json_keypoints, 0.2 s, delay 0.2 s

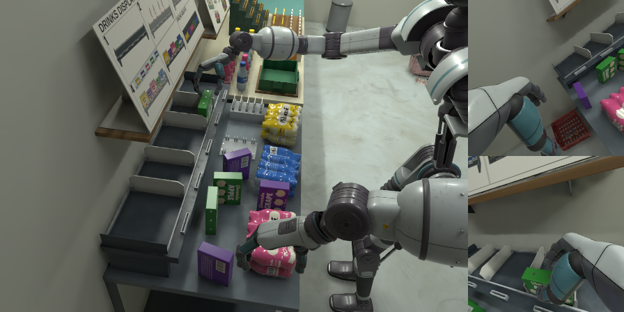R 821 -201 267, -5 67 -74, 100 4 -3, 51, tips 21 23 153, 30 94 154, 6 94 154. L 504 619 353, -1 4 -100, -100 0 1, 100, tips 22 2 154, 30 -118 155, 6 -119 154. Base. Camera 562 1095 1089, 8 -74 -67, -99 -15 5
{"right": {"points": [827.4, -282.2, 355.3, 785.9, -202.9, 267.9, 856.6, -199.9, 265.8], "thumb": [21.5, 22.7, 152.8], "index": [30.0, 93.8, 154.1], "middle": [6.0, 94.0, 154.5]}, "left": {"points": [505.7, 613.7, 472.9, 444.5, 618.8, 353.7, 564.3, 618.6, 352.3], "thumb": [21.6, 2.1, 153.5], "index": [29.8, -117.5, 154.8], "middle": [5.8, -118.6, 154.4]}, "base": [0.0, 0.0, 0.000]}

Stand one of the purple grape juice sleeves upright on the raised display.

{"right": {"points": [804.5, -282.7, 386.4, 763.0, -203.4, 299.1, 833.1, -200.3, 296.9], "thumb": [21.3, 22.3, 152.8], "index": [30.0, 93.6, 154.1], "middle": [6.0, 93.9, 154.5]}, "left": {"points": [531.5, 542.3, 455.4, 484.9, 540.2, 336.3, 569.4, 566.1, 335.6], "thumb": [21.6, -15.1, 153.4], "index": [29.8, -100.1, 154.9], "middle": [5.8, -100.7, 154.4]}}
